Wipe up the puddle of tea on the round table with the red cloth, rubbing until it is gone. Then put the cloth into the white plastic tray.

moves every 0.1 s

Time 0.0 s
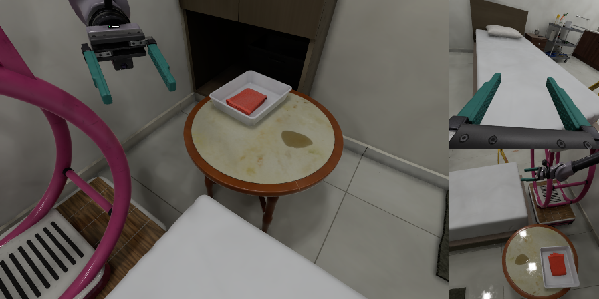C547 R467545318547520414414488451080e395474438

R499499500500500500493
R502503506500498501500
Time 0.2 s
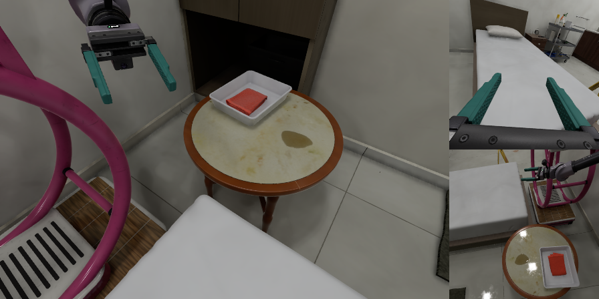C547 R467545318547520414414488450080e395473438

R506509515501494503500
R511516527502490505500
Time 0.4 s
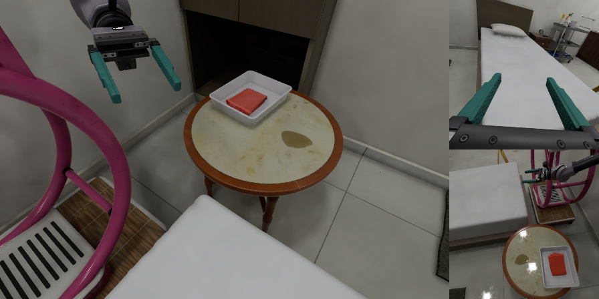C547 R468547321549522416416487447080e392474438

R515522538503487507500
R518525544503484508500
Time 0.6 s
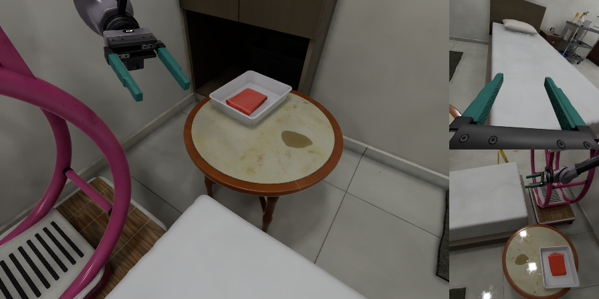C547 R473553331558527423424483437073e387475438

R519526547503483508500
R518527548503483508500
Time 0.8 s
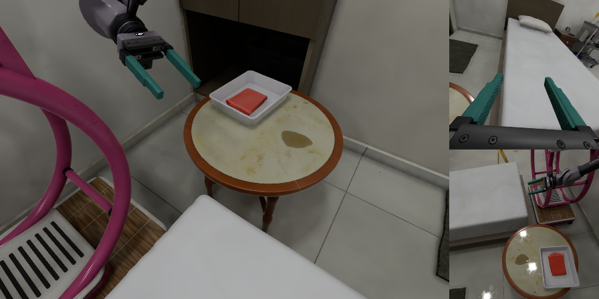C547 R477559341565532431434480428073e380478438

R518527548503483509500
R518526548504483509500
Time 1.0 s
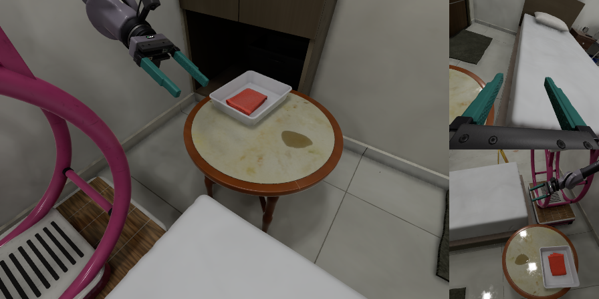C547 R481565352571538441445477420073e373483437

R518526548504483509500
R517526549503483508500
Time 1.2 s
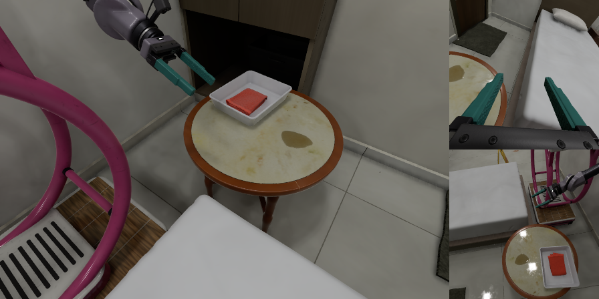C547 R485570362575545451457476413073e365491434

R517526549503483508500
R517526549503483509500
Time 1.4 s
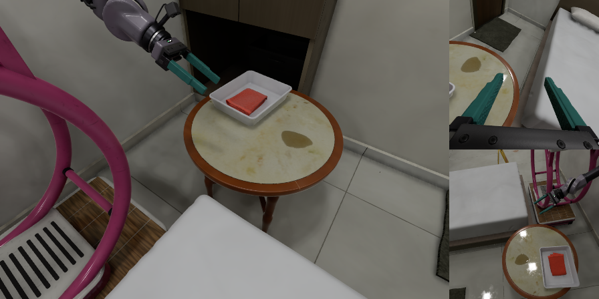C547 R488575370577549458466476409073e358502429

R517526549504483509500e486545477
R516527549504483509500e500530486
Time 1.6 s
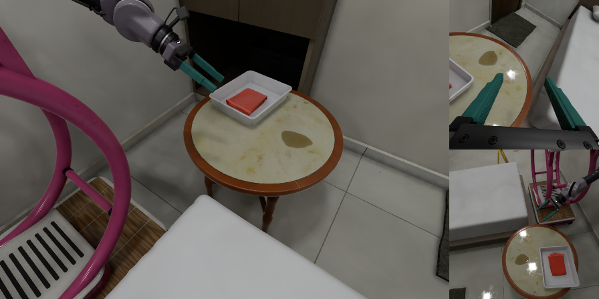C547 R493582383578556472482477404073e355511424

R516527548504483508500e510520493
R515527547503483508500e517513498
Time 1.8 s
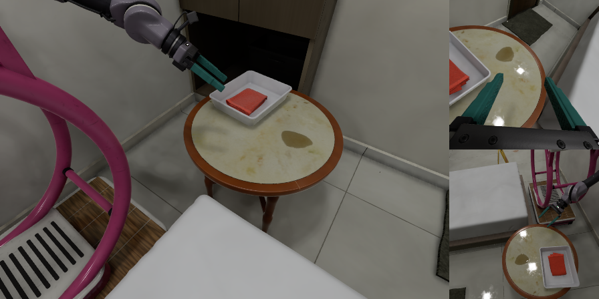C547 R496588394577561483496478403073e357515423

R516526547503483508500e522508502
R515527547504483509500e528503505
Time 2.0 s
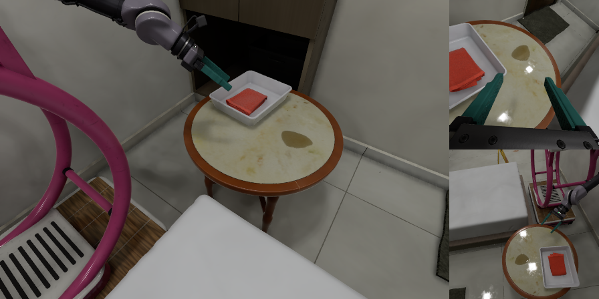C547 R499593402575565491506479402073e361517424

R515527545504484509500e533499508
R514526544503484508500e537494510
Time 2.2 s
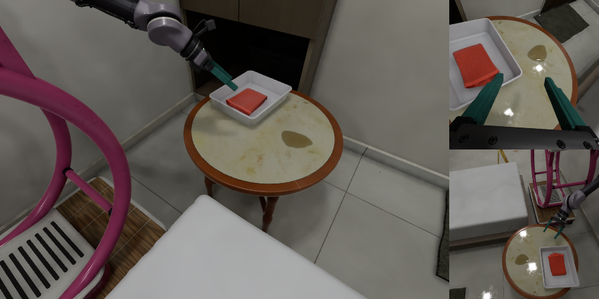C547 R503601414570571504522483404073e368516425

R513527544503483508500e542490510
R513527543504483509500e548487510
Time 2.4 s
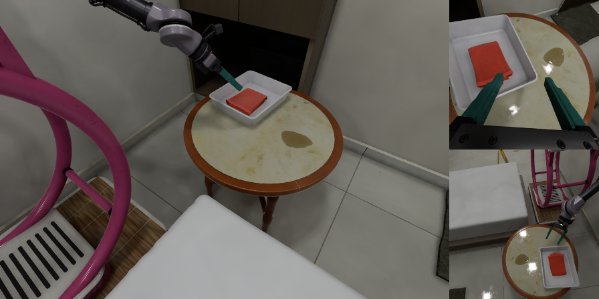C547 R506607424565575514535487407073e377514427

R513528543504483509500e554484508
R512527541504484509500e557482506
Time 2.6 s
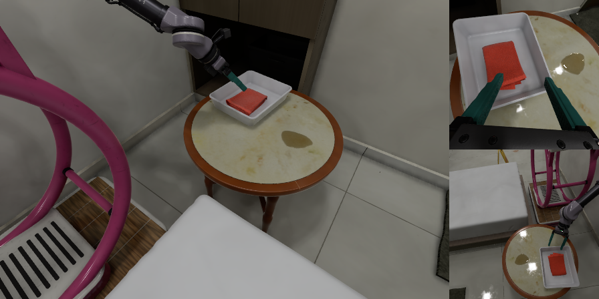C547 R508612431559578521544491411073e389511429

R510526538503485508500e559481502
R509521531503487507500e551487498
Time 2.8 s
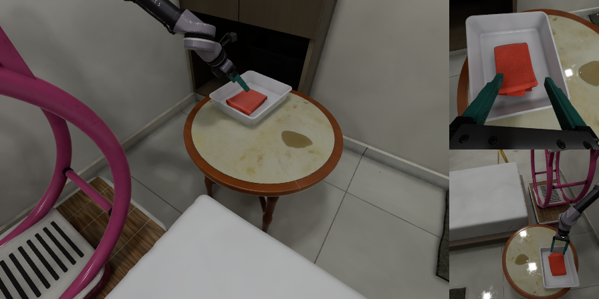C547 R511619441550581530556496417073e401507430

R506514523502490505500e534496495
R502507513501494503500
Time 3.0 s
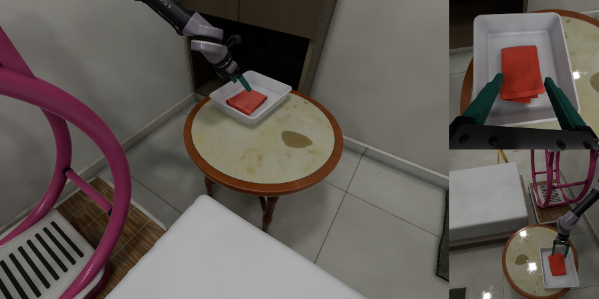C547 R512621445546582534561499420073e409506428

R500502504
hold
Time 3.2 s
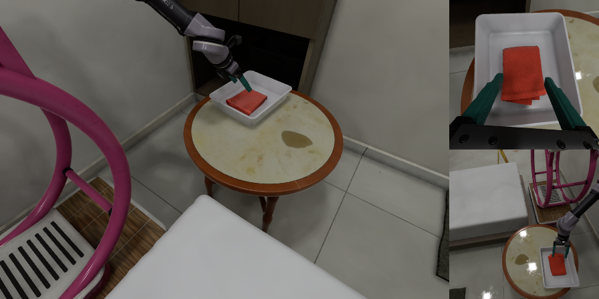C547 R512622446544583535562500422073e410506428

hold
hold
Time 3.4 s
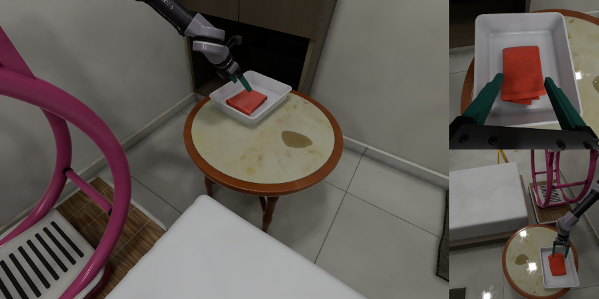C547 R512622446544583535562500422073e410506428

hold
hold
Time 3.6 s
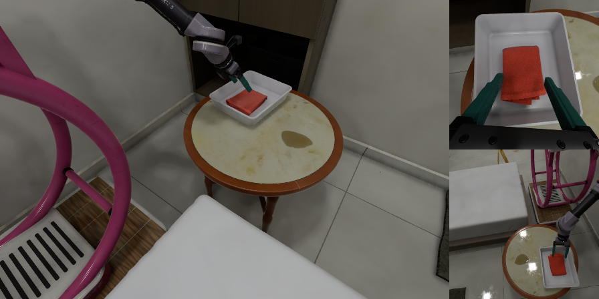C547 R512622446544583535562500421073e410506428

R499498500
R498497500
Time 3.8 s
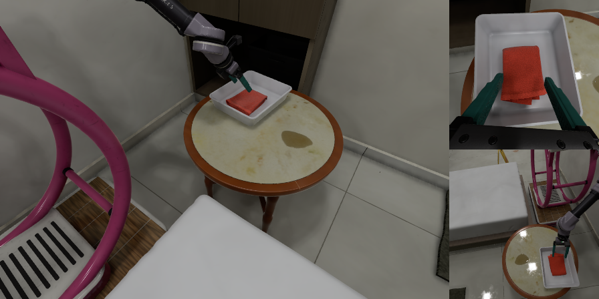C547 R512622446544583535562500421073e410506428

hold
hold
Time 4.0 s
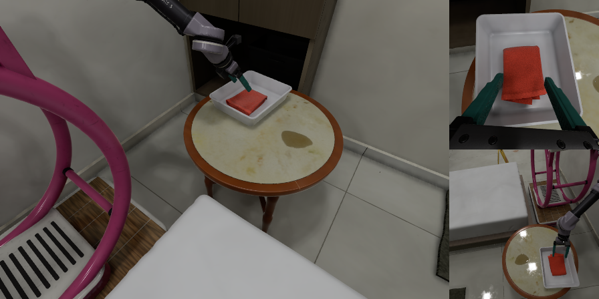C547 R512622446544582535562500422073e410506428

R500499500
R500501500500500500487
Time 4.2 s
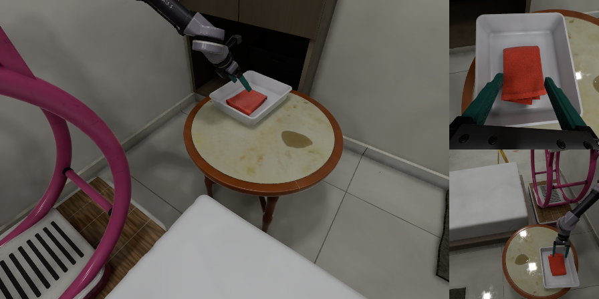C547 R512622446544583535562500422073e410506428

R502510503e511503496
R505520506e519507492
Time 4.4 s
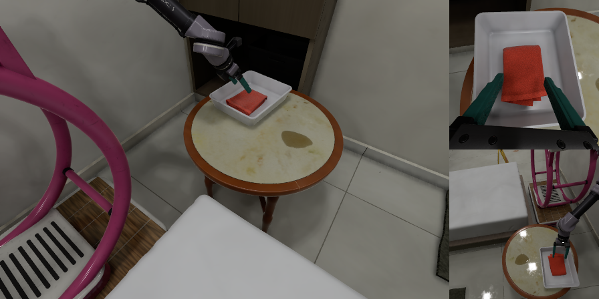C547 R513625447544583535562500422060e412507427

R508527508e524513488
R507531508e526516485
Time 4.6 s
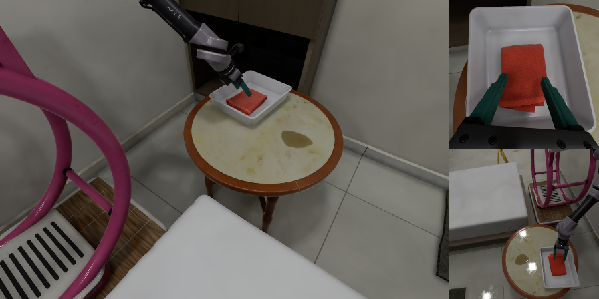C547 R515632449544583535562500422060e417509425

R506529506e522517484
R503523504e517515486
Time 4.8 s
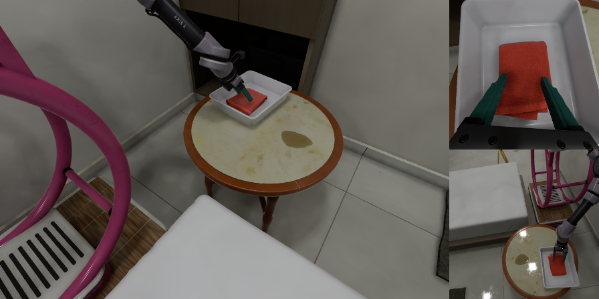C547 R516638450544583535562500422060e422513421

R501518501e514511489
R500513500e509509491
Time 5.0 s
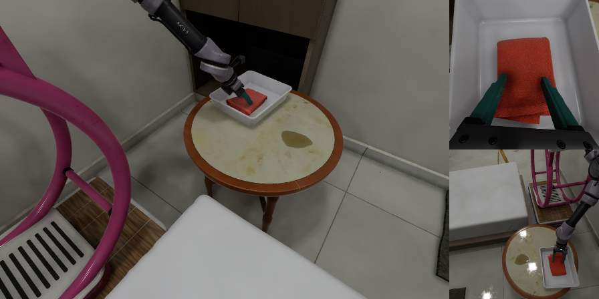C547 R516642450544583535562500421060e425515419

R499506500e504506495
R499502500e501502498
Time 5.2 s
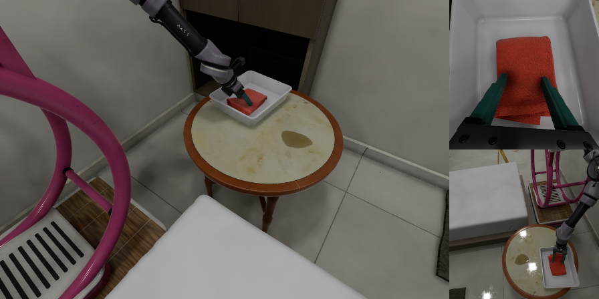C547 R516643450544582535562500421060e426516418

hold
hold
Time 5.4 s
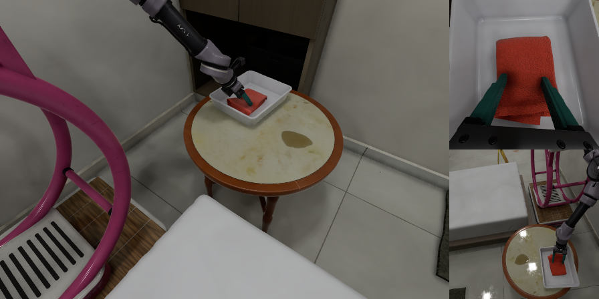C547 R516643450545582535562500421060e426516418

R499500499500500500490
R499500499500500500490
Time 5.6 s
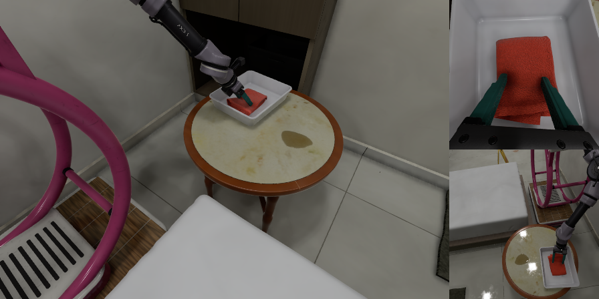C547 R516643450545582535562500421060e426516418

R499501500500500500490
hold
